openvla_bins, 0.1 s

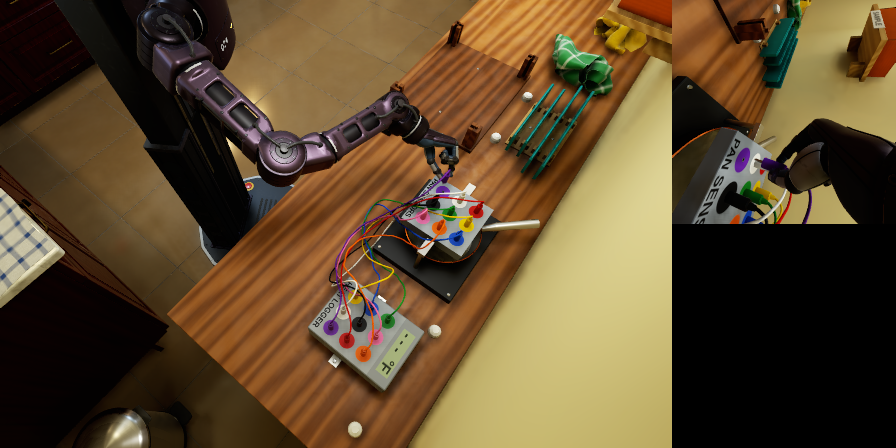R 252 -115 899, 28 92 27, 93 -33 15, 2, tips 15 29 105, 14 50 105, 6 38 55, -8 35 49, -18 34 45. Base. Camera 942, -2 -46 -89

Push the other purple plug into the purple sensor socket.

129 130 129 128 128 128 0 128 128 128 128 128 128 128 128 128 128 128 128 128 128 128 128 128 128
